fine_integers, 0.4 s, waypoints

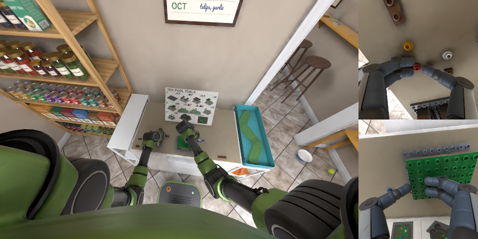R 464 -42 73, 0 0 -100, -1 100 0, 24, tips 0 -21 131, 12 20 132, -12 20 132. L 459 204 13, 0 0 -100, 92 -39 0, 14, tips 0 16 129, 12 -15 131, -12 -15 131. Base. Camera 102 10 946, 54 7 -84, 13 -99 0
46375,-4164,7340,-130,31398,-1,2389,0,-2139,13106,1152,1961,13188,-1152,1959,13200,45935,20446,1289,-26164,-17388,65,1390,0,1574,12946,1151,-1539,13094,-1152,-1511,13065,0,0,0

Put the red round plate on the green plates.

46428,-4179,10614,-125,31394,-2,1879,0,-1918,12999,1151,1717,13070,-1152,1757,13101,45881,20439,1128,-26162,-17389,85,169,0,1121,12944,1152,-750,13093,-1152,-1006,13028,5,6,0
